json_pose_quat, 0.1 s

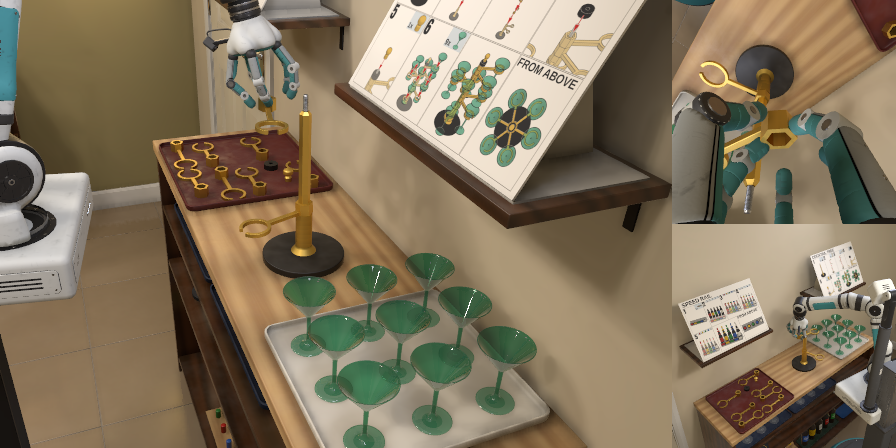R 519 218 1181, 26 -15 -95, 97 3 26, 69, tips 0 -39 146, 20 -7 148, 26 36 146, -26 36 147, -21 -8 149. Base. Camera 351 -1014 1587, 21 85 -49, 97 -23 4
{"arm": {"position": [0.519, 0.218, 1.181], "rotation": [0.146, 0.697, 0.701, 0.039], "gripper": 0.069, "thumb": [0.000, -0.039, 0.146], "index": [0.020, -0.007, 0.148], "middle": [0.026, 0.036, 0.146], "ring": [-0.026, 0.036, 0.147], "little": [-0.021, -0.008, 0.149]}, "base": [0.000, 0.000, 0.000]}

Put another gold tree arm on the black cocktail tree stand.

{"arm": {"position": [0.537, 0.185, 1.222], "rotation": [0.146, 0.706, 0.692, 0.037], "gripper": 0.070, "index": [0.003, -0.005, 0.139], "middle": [0.026, 0.036, 0.147], "ring": [-0.027, 0.036, 0.146], "little": [-0.003, -0.006, 0.140]}}
